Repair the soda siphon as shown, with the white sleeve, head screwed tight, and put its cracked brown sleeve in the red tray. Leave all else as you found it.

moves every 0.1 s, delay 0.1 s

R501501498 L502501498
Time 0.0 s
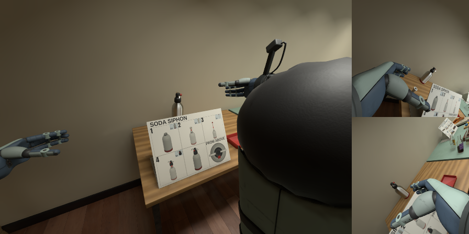C527 R550523355419520555559533574081t513490603i518589604m503590605r489590602e533510262 L430548308584511554554493416081t513510603i518411604m503411605r489410602e399542187 E467527

R502499499 L501499498
R502496499e493499512 L501495498e499495516
R502492499e493494512 L501491498e499490516
R502488498e492490512 L501487498e498486516
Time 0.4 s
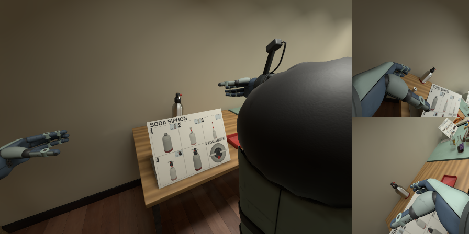C527 R550523355419520555559533574081t513490603i518589604m503590605r489590602e533510262 L430548308584511554554493416081t513510603i518411604m503411605r489410602e400543187 E467527

R501485498e492486513 L501484498e498483516
R501481499e492483513 L501480499e499479516
R502477499e494482512 L501476499e499477516
R502474499e495482511 L501474498e500476516
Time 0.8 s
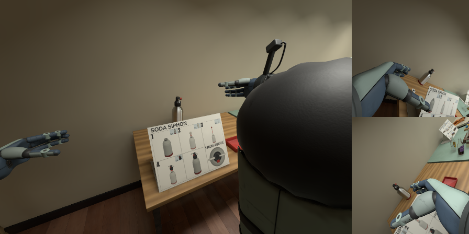C527 R550523355419520555559533574081t513490603i518589604m503590605r489590602e533511261 L430548308584511554554493416081t513510603i518411604m503411605r489410602e400543187 E467527

R502475498e494482512 L501475498e500477516
R502479498e493482513 L501478498e499478517
R502481499e492482513 L501480498e498478517
R501481499e492482513 L501480498e498478517
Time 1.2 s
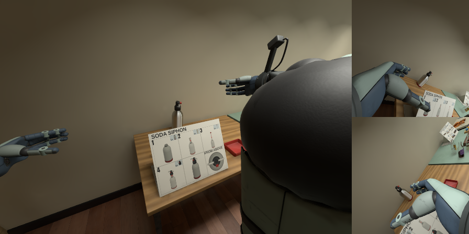C527 R551521355419520555559533574081t513490603i518589604m503590605r489590602e533511261 L430546308584511554554493416081t513510603i518411604m503411605r489410602e400543186 E467527

R501480499e492482513 L502478498e499478517
R502478498e493482513 L502478498e499478517
R502479498e493482513 L501479498e499478517
R502479498e493482513 L501479498e499478517
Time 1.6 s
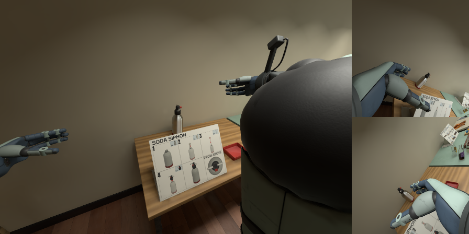C527 R551521355419520555559533574081t513490603i518589604m503590605r489590602e533511261 L430546308584511554554493416081t513510603i518411604m503411605r489410602e400543186 E467527

R502480499e492483514 L501479498e499478517
R502481499e492483514 L501480498e498479518
R502480499e492483513 L501479498e498478518
R502480498e492482513 L501479498e499478518
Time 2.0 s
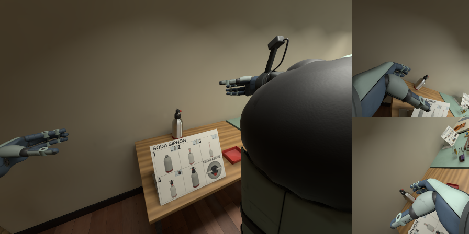C527 R551521355419520555559533574081t513490603i518589604m503590605r489590602e534511261 L430547308584511554554493416081t513510603i518411604m503411605r489410602e400543186 E467527

R502479498e492482513 L501478498e499477518
R502478498e492482514 L501478498e499477518
R502480498e492482514 L501479498e498478518
R502481499e492482514 L501480498e498478519
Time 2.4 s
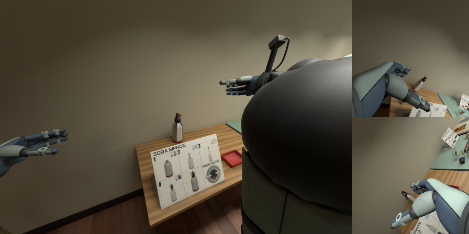C527 R551521355419520555559533574081t513490603i518589604m503590605r489590602e534511260 L430546308584511554554493416081t513510603i518411604m503411605r489410602e400543185 E467527

R502480499e492482514 L501479498e498478519
R502478498e492482514 L501477498e499477519
R502479498e492483514 L501478498e499477519
R502480498e492483514 L502479498e499478519
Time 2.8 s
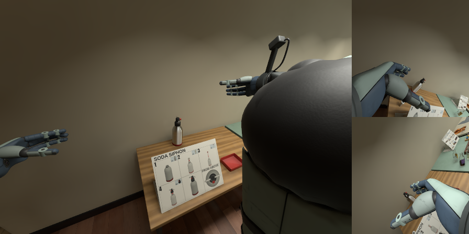C527 R551521354419520555559533574081t513490603i518589604m503590605r489590602e534511260 L430546307584511554554493416081t513510603i518411604m503411605r489410602e400543185 E467527

R502481499e492483515 L502480498e498478519
R502479499e492482515 L501479498e499477519
R502479498e492482515 L500479498e499477519
R502480498e491483515 L501479498e498478519
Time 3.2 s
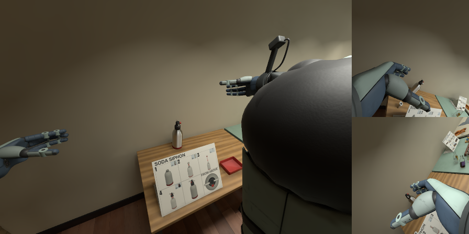C527 R551521354419520555559533574081t513490603i518589604m503590605r489590602e534511260 L431547307584511554554493416081t513510603i518411604m503411605r489410602e401543185 E467527

R502483498e491483515 L501482497e497479520
R502487498e490485516 L501486498e497481520
R502492498e491491516 L501491498e498487520
R502496499 L501496498
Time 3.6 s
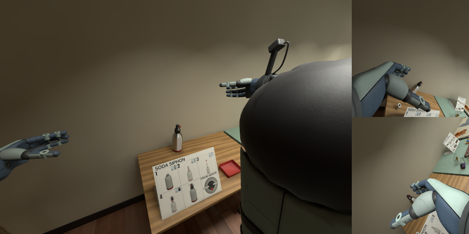C527 R551523354419520555559533574081t513490603i518589604m503590605r489590602e534510260 L431548307584511554554493416081t513510603i518411604m503411605r489410602e400543185 E467527

hold
hold
R503500498
hold
hold
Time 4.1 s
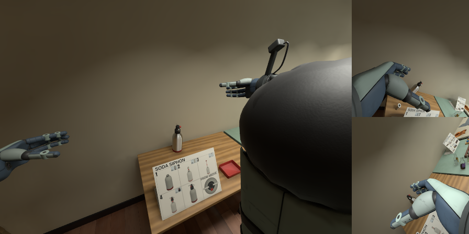C527 R551523354419520555559533574081t513490603i518589604m503590605r489590602e534509260 L431548307584511554554493416081t513510603i518411604m503411605r489410602e400542184 E467527

B501498499
L501499498 B505494496
B510489491
B514483486
